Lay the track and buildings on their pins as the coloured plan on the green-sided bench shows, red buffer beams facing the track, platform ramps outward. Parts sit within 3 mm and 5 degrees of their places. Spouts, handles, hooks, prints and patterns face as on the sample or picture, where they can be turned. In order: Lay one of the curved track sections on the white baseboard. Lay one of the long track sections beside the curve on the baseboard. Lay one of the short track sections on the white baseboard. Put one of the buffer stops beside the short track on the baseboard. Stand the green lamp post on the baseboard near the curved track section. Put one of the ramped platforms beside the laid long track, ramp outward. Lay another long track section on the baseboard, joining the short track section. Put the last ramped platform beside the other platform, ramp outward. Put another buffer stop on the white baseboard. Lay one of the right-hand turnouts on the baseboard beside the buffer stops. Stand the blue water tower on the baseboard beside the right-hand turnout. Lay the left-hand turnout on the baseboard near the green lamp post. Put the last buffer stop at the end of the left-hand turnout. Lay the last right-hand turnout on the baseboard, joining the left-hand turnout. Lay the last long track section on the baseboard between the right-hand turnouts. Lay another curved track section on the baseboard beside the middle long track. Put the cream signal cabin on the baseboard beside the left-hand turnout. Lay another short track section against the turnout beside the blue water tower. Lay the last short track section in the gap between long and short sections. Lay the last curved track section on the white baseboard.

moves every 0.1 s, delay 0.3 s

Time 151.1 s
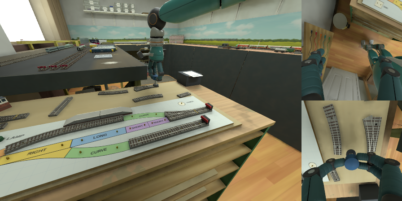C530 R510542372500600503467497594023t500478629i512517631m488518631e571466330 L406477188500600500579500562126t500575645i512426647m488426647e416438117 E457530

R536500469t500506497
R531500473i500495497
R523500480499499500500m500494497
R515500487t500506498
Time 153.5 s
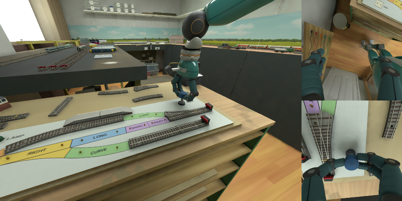C530 R534550342500600506466494594022t500478629i512517630m488518631e598458320 L406477188500600500579500562126t500575645i512426647m488426647e416438117 E457530

Rt500503499i500497499m500497499
Rt500500501i500499500m500499500
Rt500498500i500502500m500501500
Rt500497500i500503500m500503500
Rt500496500i500505500m500504500
Rt500495500i500506500m500507500
Rt500498500i500505500
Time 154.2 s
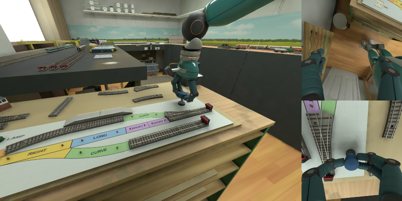C530 R534550342500600506466495594024t500477629i512518630m488518631e598458320 L406477188500600500579500562126t500575645i512426647m488426647e416438117 E457530

Rm500504500
hold
Ri500501500
R500496500
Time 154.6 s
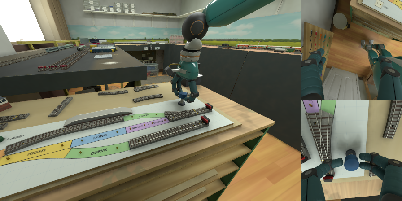C530 R534551342500600506466495594035t500473629i512524630m488525631e598458320 L406477188500600500579500562126t500575645i512426647m488426647e416438117 E457530

R500490500
R502484501500499500500
R506479502499498500500
R514481506499495500500
R524490510500491500500
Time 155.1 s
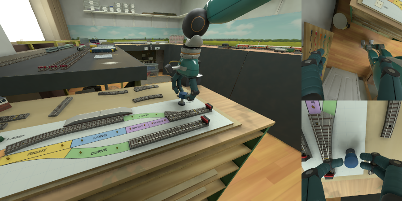C530 R534548342500600506466494594035t500473629i512525630m488526631e598457320 L406477188500600500579500562126t500575645i512426647m488426647e416438117 E457530

R536498515500487499500
R545500519499483499500
R549500521499481500500
R551499522499480500500
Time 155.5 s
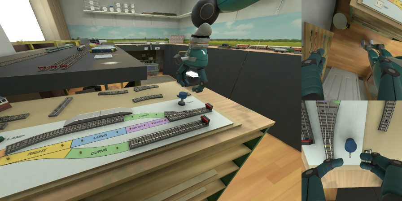C530 R542542345499600505457495590035t500473629i512525630m488526631e603452316 L406477188500600500579500562126t500575645i512426647m488426647e416438117 E457530

R551499521499480499500
R550500521499480499500
R544501519500482500500
R536504515500486499500
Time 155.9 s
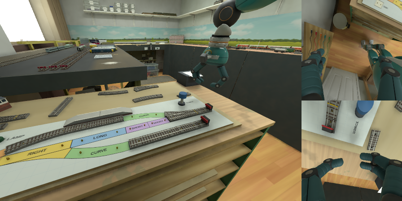C530 R563542354498600503434496575035t500473629i512525630m488526631e611446309 L406477188500600500579500562126t500575645i512426647m488426647e416438117 E457530

R525506511500490499500
R514509506500494499500
R506509502500497500500
R501505501500499500500
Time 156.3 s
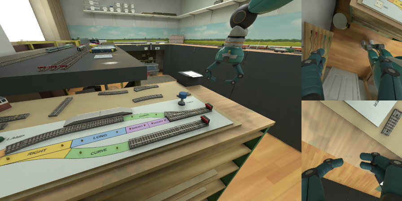C530 R580543362498600503418497558035t500473629i512525630m488526631e613444306 L406477188500600500579500562126t500575645i512426647m488426647e416438117 E457530

R500501500
hold
hold
B501502503
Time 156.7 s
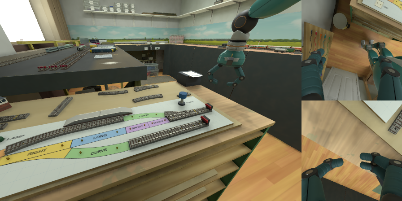C530 R583546363498600502416497554035t500473629i512525630m488526631e613445306 L406477188500600500579500562126t500575645i512426647m488426647e416438117 E457530

B505507512
B510513526
B515521539
B519527549
B522531557
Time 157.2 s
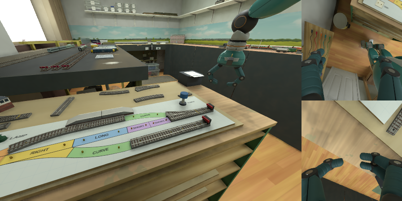C530 R581546363497600502416497554035t500473629i512525630m488526631e611445307 L406477187500600500578500562126t500575645i512426647m488426647e416438116 E457530

B523534562
B523536564
B523534562
B521531558
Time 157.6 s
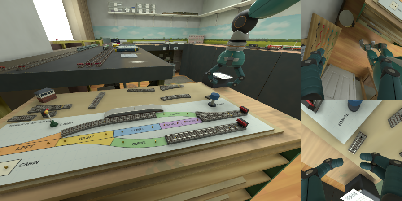C530 R575544368498600502415497552035t500473629i512525630m488526631e606444312 L403476189500600500577500564126t500575645i512426647m488426647e415437118 E457530

B519527551
B515522540
B510515527
B505507514
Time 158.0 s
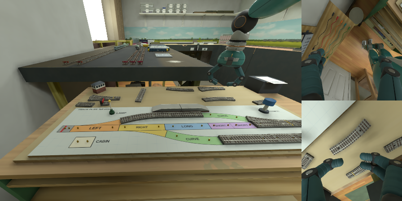C530 R571543370498600502415497553035t500473629i512525630m488526631e603442314 L398475191500600500577500563126t500575645i512426647m488426647e410435121 E457530

hold
hold
hold
hold
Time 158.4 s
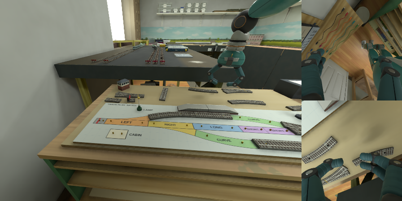C530 R579542369498600502416497554035t500473629i512525630m488526631e610442313 L403474194501600500578500562126t500575645i512426647m488426647e414435123 E457530

hold
hold
hold
R504500502500498500500
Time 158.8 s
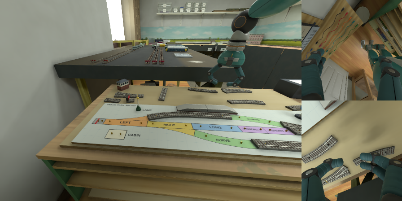C530 R579542369498600502416497554035t500473629i512525630m488526631e610442312 L403474194500600500579500562126t500575645i512426647m488426647e413435123 E457530

R509500505500496500500
R518500509500493500500
R527500512499490500500
R536500516499487500500
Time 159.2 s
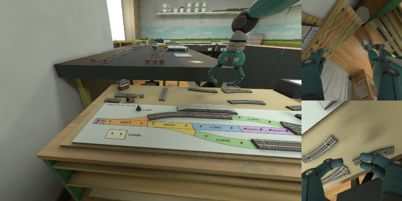C530 R580542369498600502416497553035t500473629i512525630m488526631e610441312 L403474194500600500579500562126t500575645i512426647m488426647e414435123 E457530

R541500520499484500500
R541500521500483499500
R539500519500484499500
R532502515500487499500
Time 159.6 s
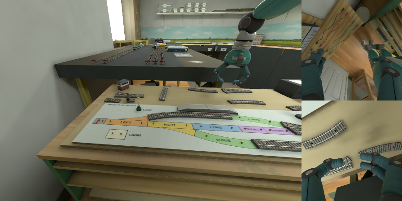C530 R589542373497600501410497544035t500473629i512525630m488526631e610443313 L403474194500600500579500562126t500575645i512426647m488426647e414435123 E457530

R524506511500490500500
R515508507500494500500
R508508504500497499500
R502505501
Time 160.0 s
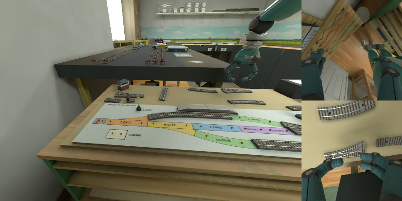C530 R607542382497600501402497520035t500473629i512525630m488526631e608448316 L403474194500600500579500562126t500575645i512426647m488426647e414435123 E457530

R501502500
R500500500500500500500
R500500500
hold
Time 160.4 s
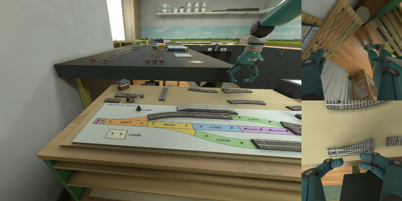C530 R611545384497600500401497514035t500473629i512525630m488526631e607452318 L403474194500600500579500562126t500575645i512426647m488426647e414435123 E457530

R500501500
R500506500
R500511499
R500517498500501500500
R500519498
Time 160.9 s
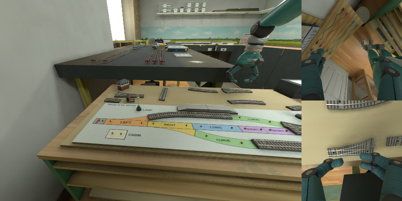C530 R612546384497600500401497514035t500473629i512525630m488526631e607452318 L403474194500600500579500562126t500575645i512426647m488426647e414435123 E457530

R500516499
R500512499
R500507500
R500505500
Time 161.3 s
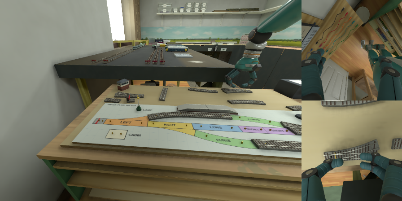C530 R612552384497600500401497515035t500473629i512525630m488526631e606455320 L403474194500600500579500562126t500575645i512426647m488426647e414435123 E457530

R500504499
R500504497i500501501
R499504494t500500501
R499504491
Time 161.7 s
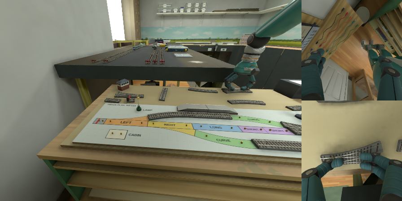C530 R612555384497600501401497515035t500473629i512525630m488525630e605458320 L403474194500600500579500562126t500575645i512426647m488426647e414435123 E457530

R499504492
R499503494i500501502m500500502
R499498496499501500500
R499491498499502500500
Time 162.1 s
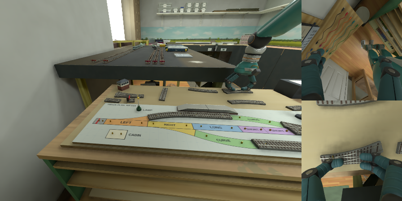C530 R611555382497600501401497515035t500473629i512525630m488525630e606456319 L403474194500600500579500562126t500575645i512426647m488426647e414435123 E457530

R499482500500506500500i500501501
R500477500501512500500i500500499m500500499
R500483500501521500500
R499493500500528500500
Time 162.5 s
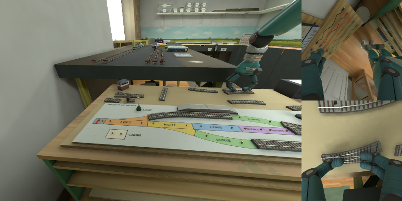C530 R611554380497600500401497517036t500473630i512526631m488525632e607453318 L403474194500600499579500562126t500575645i512426647m488426647e414435123 E457530

R499499500500533500500
R499500500500537500500
R500500499501538500500
R499500499501538500500
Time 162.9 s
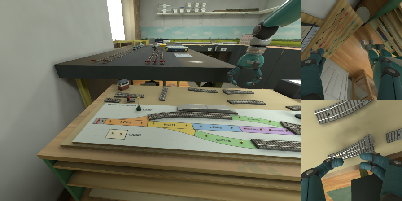C530 R611547381498600501410498544035t500473630i512526631m488525631e609449316 L403474194500600500579500562126t500575645i512426647m488426647e414435123 E457530

R500500499501538500500
R500500500501538500500
R500500500500534500500
R499500499500528501500
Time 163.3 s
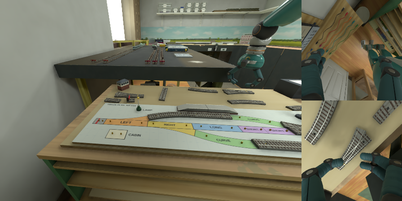C530 R611547380499600502447498585036t500473630i512526631m488525631e609448316 L403474194500600500579500562126t500575645i512426647m488426647e414435123 E457530

R499500500501520501500
R500500500501512500500
R500500500500506500500
hold
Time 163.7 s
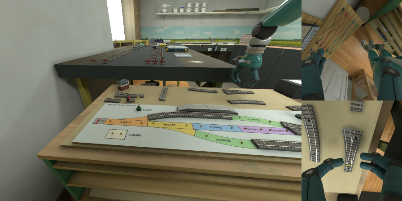C530 R611547380500600502494498600036t500473630i512526631m488525631e609448316 L403474194500600500579500562126t500575645i512426647m488426647e414435123 E457530

hold
R501504500t500497500i500503500m500504500
R501509500
R501514500i500503500
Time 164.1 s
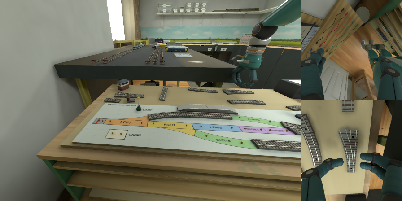C530 R611547380500600503506497600036t500473630i512526631m488525631e609448316 L403474194500600500579500562126t500575645i512426647m488426647e414435123 E457530

R501517500500500499500
R502516500
R501513500
R500509500
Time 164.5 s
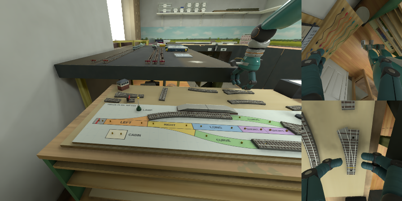C530 R611549380500600503505497600040t500471630i512528631m488528631e608450317 L403474194500600500579500562126t500575645i512426647m488426647e414435123 E457530

R500506500
hold
R500501500
hold
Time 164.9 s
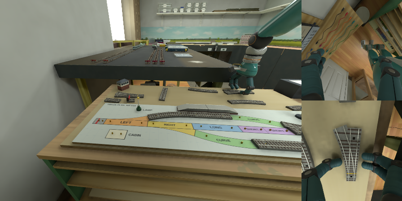C530 R611556380501600503506497600042t500470630i512529631m488529631e607454318 L403474194500600500579500562126t500575645i512426647m488426647e414435123 E457530

hold
Rt500507500i500495500m500495500
hold
Ri500495500m500495500
Ri500495500m500495500
Rt500496500i500500499m500495500
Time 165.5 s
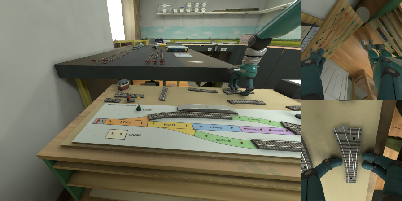C530 R611557380501600503506497600040t500471630i512528631m488529631e607454318 L403474194500600500579500562126t500575645i512426647m488426647e414435123 E457530

Rm500495500
Ri500501500m500495500
Rm500495500
Rm500495500
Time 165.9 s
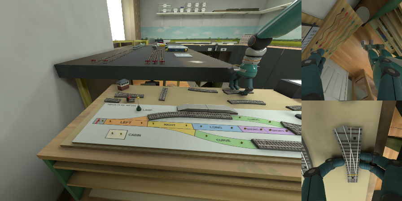C530 R611557380501600503506497600031t500476630i512524631m488523631e607454318 L403474194500600500579500562126t500575645i512426647m488426647e414435123 E457530

Rt500507498i500497499m500497498
Rt500512496i500493498m500495497
Rt500511496i500493497
R500497500t500508497i500495498m500493497
